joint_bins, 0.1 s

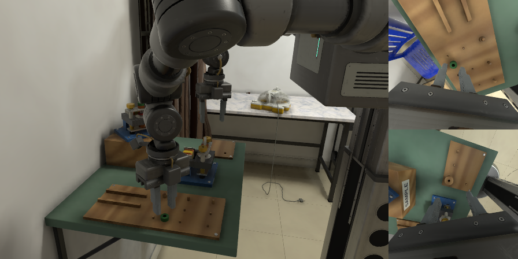R joints 100 13 -111 126 -69 -3 88, 389 -105 140, 0 0 -100, -92 -38 -1, 60. L joints 94 34 -124 106 -58 -5 -67, 481 272 47, 0 0 -100, -72 -69 0, 29. Torso joints 807. Base. Camera 365 804 435, 9 -93 -35, -99 -10 2

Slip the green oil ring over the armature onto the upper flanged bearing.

129 138 125 133 128 126 123 140 125 127 127 126 130 127 126 66 128 128 128 128
